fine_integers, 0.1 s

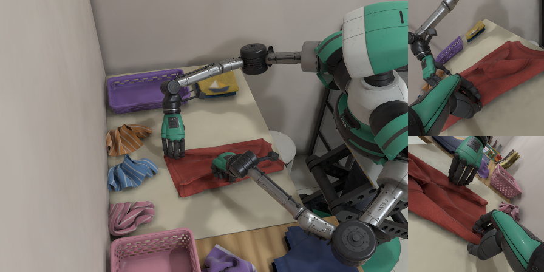R 641 -163 785, -1 1 -100, 10 100 1, 32, tips 15 23 125, 21 70 125, 4 71 125, -13 71 122, -28 74 110. L 500 -8 788, 1 -6 -100, -16 99 -6, 6, tips 15 -37 124, 21 -57 125, 4 -58 125, -12 -59 121, -28 -61 109. Base. Camera 746 785 1772, -14 -71 -69, -98 20 0
64145,-16330,78500,-1524,-31269,-96,3222,1484,2328,12458,2080,7036,12535,399,7063,12503,-1263,7098,12157,-2787,7354,10951,50014,-824,78769,-2442,31240,-885,570,1492,-3674,12426,2094,-5732,12533,402,-5757,12532,-1212,-5860,12146,-2792,-6055,10935,0,0,0

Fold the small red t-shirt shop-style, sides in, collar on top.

64176,-16332,77950,-1531,-31280,-93,3170,1469,2372,12462,2078,7060,12581,397,7043,12497,-1266,7054,12160,-2782,7338,10950,50045,-826,77925,-2446,31221,-894,562,1501,-3634,12436,2095,-5723,12533,403,-5703,12497,-1215,-5911,12148,-2782,-6112,10938,-4,1,2
